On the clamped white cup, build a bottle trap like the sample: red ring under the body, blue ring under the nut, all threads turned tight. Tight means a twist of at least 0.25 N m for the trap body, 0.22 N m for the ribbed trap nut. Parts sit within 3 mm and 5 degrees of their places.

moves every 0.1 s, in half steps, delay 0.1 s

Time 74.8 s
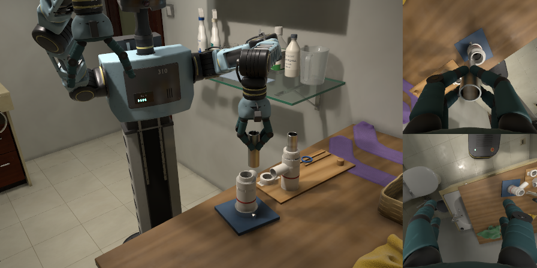C526 R441553443500600500593500537112t519434631i519566631m481566631r481434631e398535496 L528612463500600502400500503000t519507630i519491630m481488631r481512631e546565536

L470522487502500501500
L483516495
hold
hold
hold
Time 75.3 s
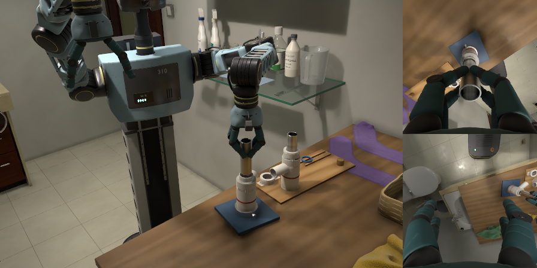C526 R440553443500600500593500537112t519434631i519566631m481566631r481434631e398535496 L524615461500600503400500503000t519507630i519491630m481488631r481512631e544567533

hold
L499502502
L499506502
L499510502
L499514502
L499514502
L499516502
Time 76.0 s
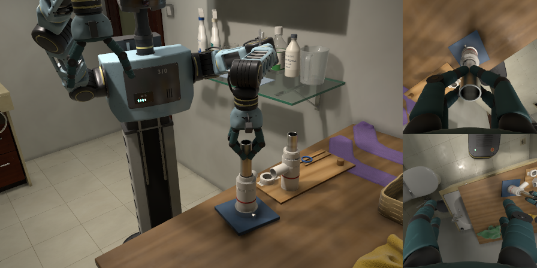C526 R440553443500600500593500537112t519434631i519566631m481566631r481434631e398535496 L524617461500600503400500503000t519507630i519491630m481488631r481512631e544567533

L499514502
L499514504
L499514504
L499514504
L499514502
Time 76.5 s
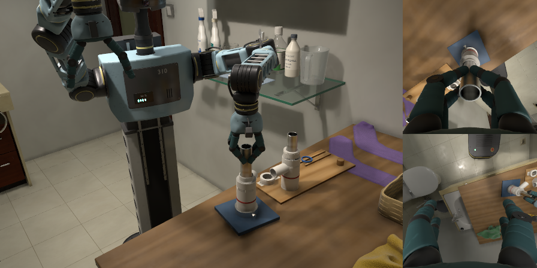C526 R440553443500600500593500537112t519434631i519566631m481566631r481434631e398535496 L524620461500600503400500503000t519507630i519491630m481488631r481512631e544569533

L499514502
L499516502
L499516502
L499516502
L499514504
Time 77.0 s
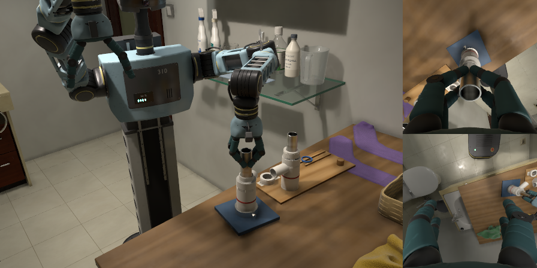C526 R440553443500600500593500537112t519434631i519566631m481566631r481434631e398535496 L524623461500600503400500503000t519507630i519491630m481488631r481512631e545570533

L499514504
L499514504
hold
L499506502
hold
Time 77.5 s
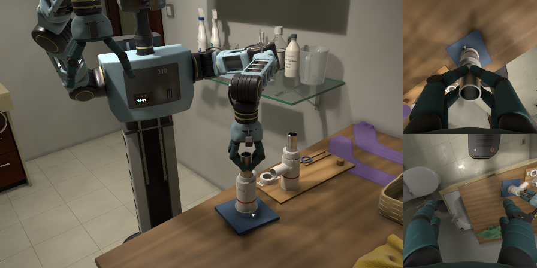C526 R440553443500600500593500537112t519434631i519566631m481566631r481434631e398535496 L524626461500600503400500503000t519507630i519491630m481488631r481512631e545571533

hold
L499498502
hold
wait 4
Lt499497499i500506498m500508497r500493497
Lt499508503i500495502m500497501r500503501
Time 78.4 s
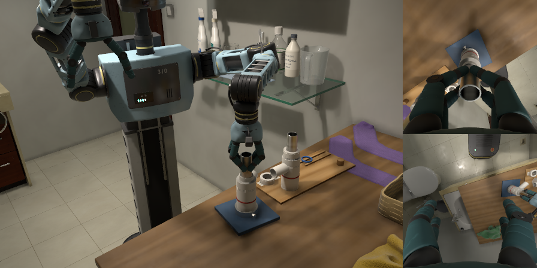C526 R440553443500600500593500537112t519434631i519566631m481566631r481434631e398535496 L524626461500600503400500503000t519507630i519491630m481488631r481512631e545571533

Lt499529506i500478505m500477505r500525505
Lt499541505i500455504m500455503r500535505
Lt500545499i500452500m500459501r500543500
Lt500529496i500466497m500469496r500531497
Lt500518495i500480495m500481495r500522495
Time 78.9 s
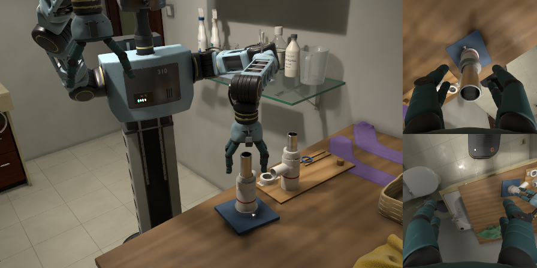C526 R440553443500600500593500537112t519434631i519566631m481566631r481434631e398535496 L524626461500600503400500503103t519560633i519441633m481442634r481557634e545571533

hold
hold
L498476506t500493499i500507499m500507499r500494499
L499454516t500488500i500512500m500511500r500489500
L500438552500502500500t500488500i500512500m500511500r500489500
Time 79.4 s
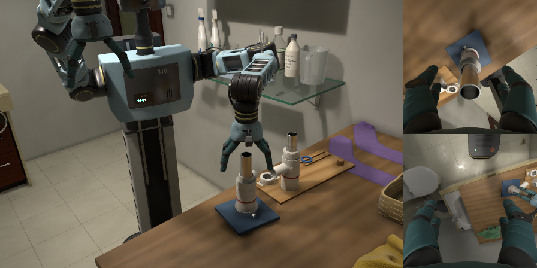C526 R440553443500600500593500537112t519434631i519566631m481566631r481434631e398535496 L524623461500600503400500503101t519558631i519442631m481441632r481559632e545570534

L502436596t500488500i500512500m500511500r500489500
L507440635498504499500t500489498i500512498m500511500r500489500
L515446658t500489491i500512492m500511495r500489495
L532456667500504500500t500485485i500514486m500511490r500490490
L549464666t500485484i500516483m500517482r500483482
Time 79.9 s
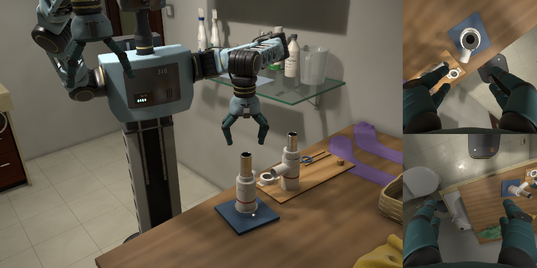C526 R440553443500600500593500537112t519434631i519566631m481566631r481434631e398535496 L526612483500600501400500505061t519538623i519461625m481458628r481542628e559566552

L572478656502504501500t500488487i500513486m500514484r500486484e564520647
L593488647502504501500t500495495i500508491m500511488r500489488e553534650
L606496640502506501500t500498497i500503496m500504495r500496495e540544651
L613502636t500499499i500502498m500502497r500498497
L618520625502504501500m500501499r500499499
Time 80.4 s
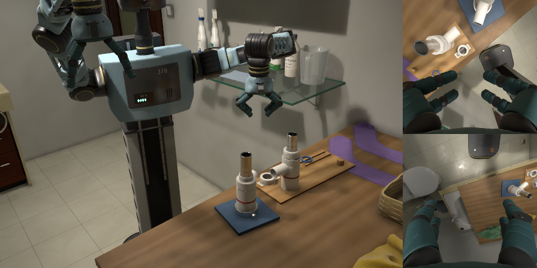C526 R441553443500600500593500537112t519434631i519566631m481566631r481434631e399535496 L543610511500600500400500508037t519526611i519474611m481473611r481527611e569572580

L621544609502504501500t500497499i500505498m500505498r500495498
L617578585500504500500t500499499i500502499m500501499r500498499
L612606561501506498500t500497498i500504498m500504498r500496498
L603628540t500501500i500498501m500498500r500502500
L599640526501504498500m500498500r500502500
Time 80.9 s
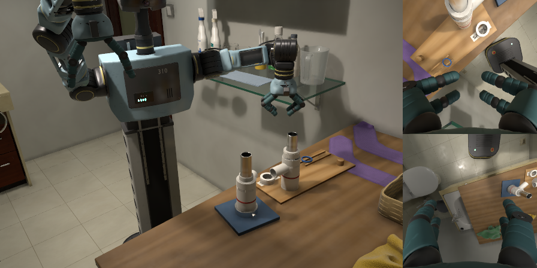C526 R441553443500600500593500537112t519434631i519566631m481566631r481434631e399536496 L564623526499600500401499511031t519524609i519477609m481477609r481523609e568584601

L595644518501504498500i500497501
L591640517
L581626515499504498500
L571610514
L555586511
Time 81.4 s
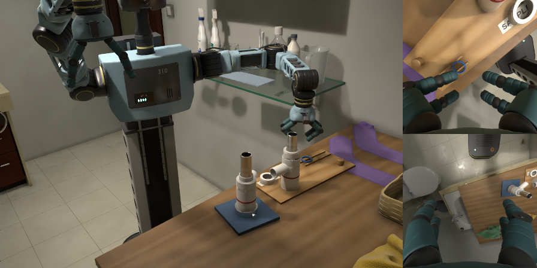C526 R441553443500600500593500537112t519434631i519566631m481566631r481434631e399535496 L582650529498600500401498513035t519525610i519474610m481475610r481525610e568588604

L541564508
L526540505
hold
hold
hold
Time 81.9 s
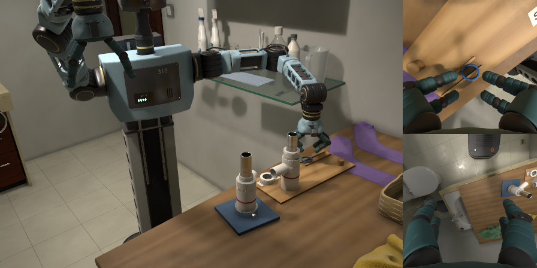C526 R441553443500600500593500537112t519434631i519566631m481566631r481434631e399535496 L587657530499600500401499514035t519525610i519474610m481475610r481525610e568588603

L498500501
hold
hold
hold
hold
L496498499
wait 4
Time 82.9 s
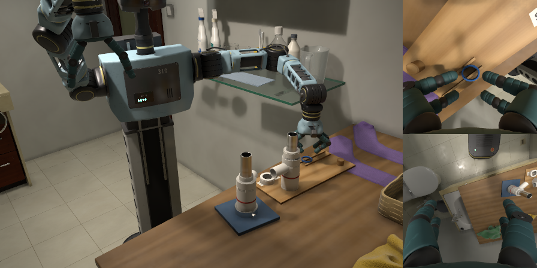C526 R441553443500600500593500537112t519434631i519566631m481566631r481434631e399535496 L586657529500600500401500514035t519525610i519474610m481475610r481525610e568588603

L495516503
L495534505501502498500
L495548505
L497546503
L497534503
hold
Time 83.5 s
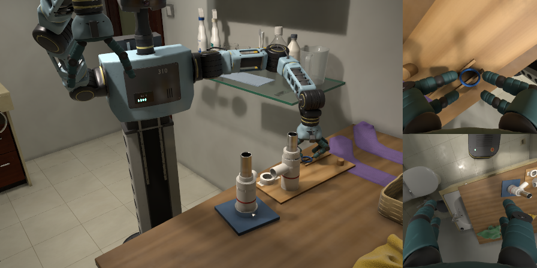C526 R441553443500600500593500537112t519434631i519566631m481566631r481434631e399535496 L586664530500600500401500515035t519525610i519474610m481475610r481525610e568589601

hold
hold
hold
hold
L498502499
L498506499
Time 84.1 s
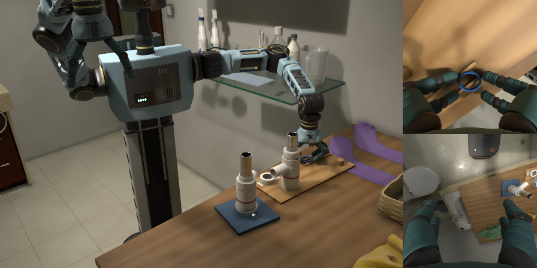C526 R441553443500600500593500537112t519434631i519566631m481566631r481434631e399535496 L586666530500600500401500515035t519525610i519474610m481475610r481525610e568589601

hold
L498506501
hold
hold
hold
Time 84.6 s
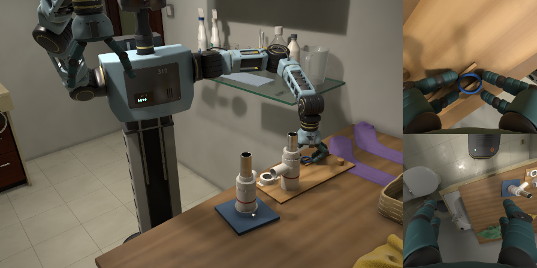C526 R441553443500600500593500537112t519434631i519566631m481566631r481434631e399535496 L586667530500600500401500515035t519525610i519474610m481475610r481525610e569589601

hold
Lt500496499i500504499m500504499r500496499
hold
Lt500496499m500504499r500496499
Lt500495500i500505500m500505500r500495500
Lt500495500i500505500m500505500r500495500
Lt500495500i500505500m500505500r500495500
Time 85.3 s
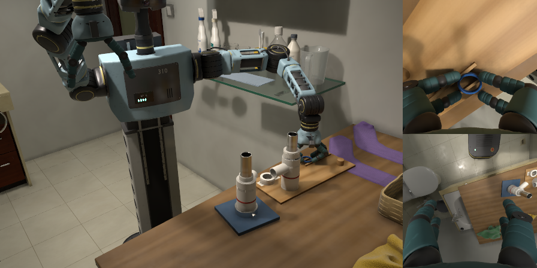C526 R441553443500600500593500537112t519434631i519566631m481566631r481434631e399535496 L586667530500600500401500515022t519518609i519481609m481481609r481519609e568589601

Lt500495500i500505500m500505500r500495500
Lt500495500i500505500m500505500r500495500
Lt500501500i500505500m500500501r500495500
Lt500499499i500502499m500502499r500499499
Lt500497498i500504497m500505497r500496497
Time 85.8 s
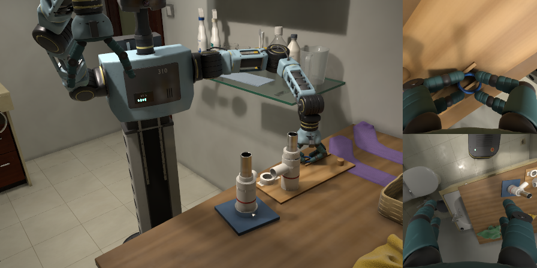C526 R441553443500600500593500537112t519434631i519566631m481566631r481434631e399535496 L586667530500600500401500515015t519515609i519484610m481484610r481516610e568589601

Lt500497498i500504496
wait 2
L496476499
L493448496
L483408485
L470378475
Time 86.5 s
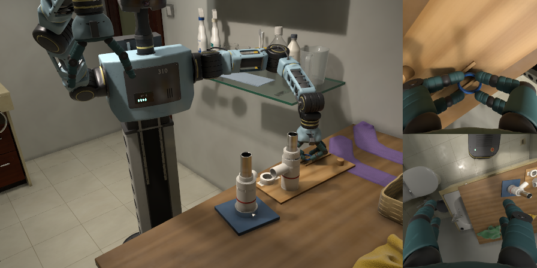C526 R441553443500600500593500537112t519434631i519566631m481566631r481434631e399535496 L586661529500600500401500515015t519515609i519484609m481484609r481516609e568588602

L458354463
L452344457500498500500
Re505502497 L449338452e508466457
L446338449e509458446
L439344443e507446431
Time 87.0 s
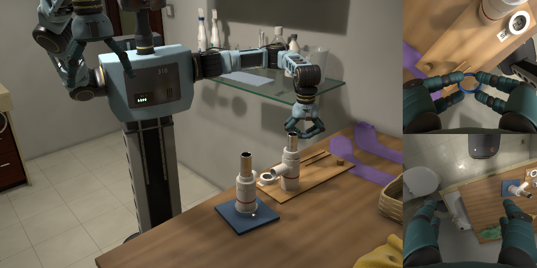C526 R441553443500600500593500537112t519434631i519566631m481566631r481434631e399536495 L578633521500600499401500514015t519515609i519484609m481484609r481516609e569584597

L427356434
L412384415
L395412400
L383446386
L376472380
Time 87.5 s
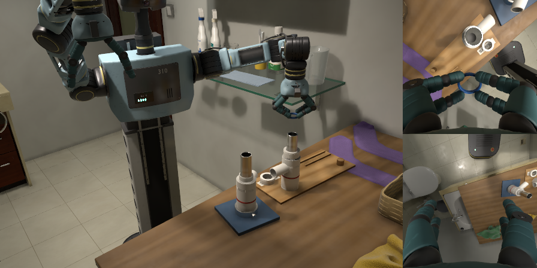C526 R441553443500600500593500537112t519434631i519566631m481566631r481434631e399535496 L562612505501600500401501514015t519515609i519484609m481484609r481516609e569573579

L373488377e461456366
L373496377i500504498m500505497e449460365
L374500379
L379502383
L391506394
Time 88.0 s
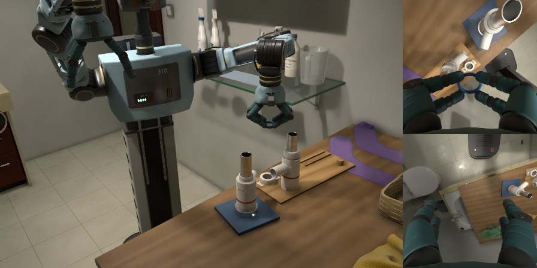C526 R441553443500600500593500537112t519434631i519566631m481566631r481434631e398535496 L539611481501600501401500514015t519515609i519484609m481484609r481516609e560566554

L407508409
L430514432
L449516452
hold
L485508487
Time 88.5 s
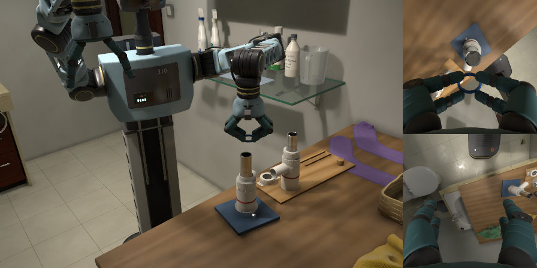C526 R440553443500600500593500537112t519434631i519566631m481566631r481434631e398535496 L525613468500600501401500514015t519515609i519484609m481484609r481516609e550566540

hold
hold
L499500502
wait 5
Lt500497498i500503499
L501498504
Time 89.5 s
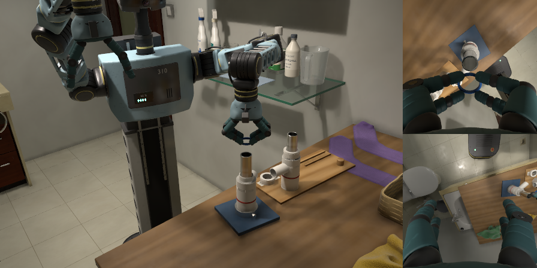C526 R440553443500600500593500537112t519434631i519566631m481566631r481434631e398535496 L525613467500600500401500514015t519515609i519484609m481484609r481516609e550566539

hold
hold
hold
hold
L496510484498500499500
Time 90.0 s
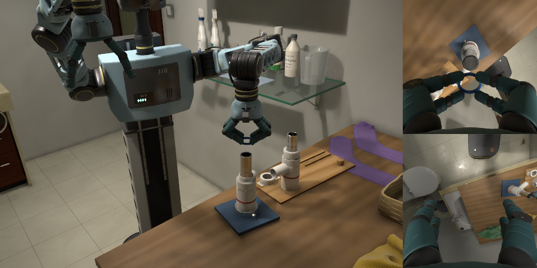C526 R440553443500600500593500537112t519434631i519566631m481566631r481434631e398535496 L525613467500600500401500514015t519515609i519484610m481484610r481515609e550566540

L494520469496500499500
L492530462
L493532467
L495522480
L496512491
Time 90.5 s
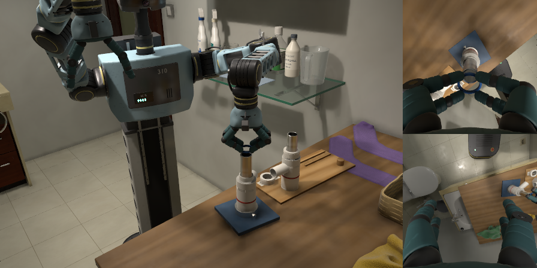C526 R440553443500600500593500537112t519434631i519566631m481566631r481434631e398535496 L524618461501600499401501514015t519515609i519484610m481484610r481515609e547568536

hold
hold
L499500502
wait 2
L499504502
L499508502
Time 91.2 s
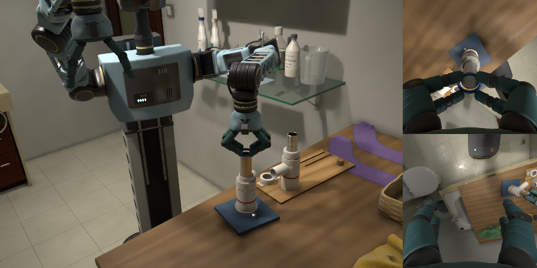C526 R440553443500600500593500537112t519434631i519566631m481566631r481434631e398535496 L524619461501600498401501514015t519515609i519484610m481484610r481515609e546568535

L499512502
L499514502
L499516502
L499516504
L499516504
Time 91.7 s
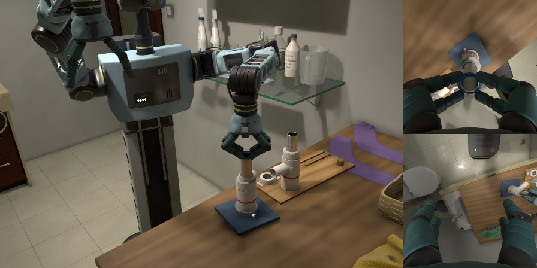C526 R440553443500600500593500537112t519434631i519566631m481566631r481434631e398535496 L524622461501600498401501514015t519515609i519484610m481484610r481515609e547570535

L499516504
L499516502
L499516502
L499516502
L499516502
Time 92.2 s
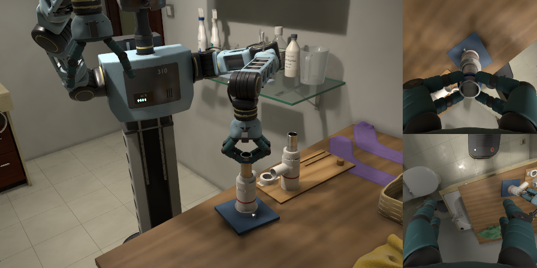C526 R440553443500600500593500537112t519434631i519566631m481566631r481434631e398535496 L524625461501600498401501514015t519515609i519484610m481484610r481515609e547571535

L499514502
L499514502
L499516502
L499516504
L499516504
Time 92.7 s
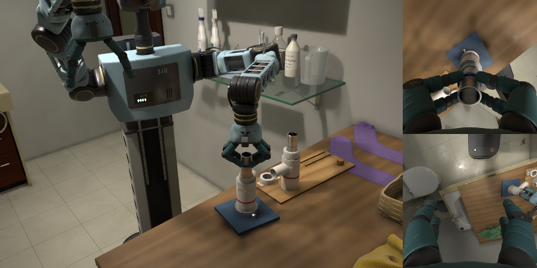C526 R440553443500600500593500537112t519434631i519566631m481566631r481434631e398535496 L524628461501600498401501514015t519515609i519484610m481484610r481515609e548572535

L499516502
L499516502
L499516502
L499516502m500506496
L499516502e497502497
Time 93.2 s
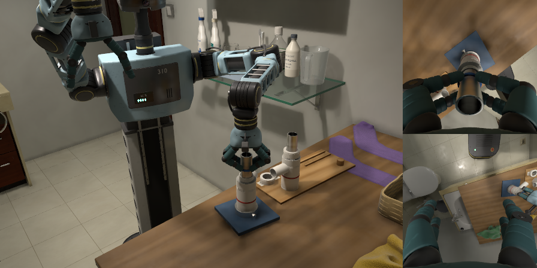C526 R440553443500600500593500537112t519434631i519566631m481566631r481434631e398535496 L524631461501600498401501514015t519515609i519484610m481484610r481515609e548574535

L499516502
L499514504
L499514502
L501514504
L501516502
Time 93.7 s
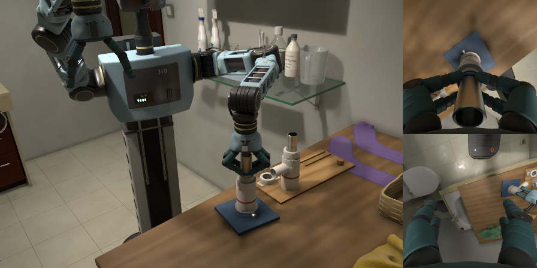C526 R440553443500600500593500537112t519434631i519566631m481566631r481434631e398535496 L524634461501600498401501514015t519515609i519484610m481484610r481515609e548574535

L501516502
L499512502
hold
L499498502
hold
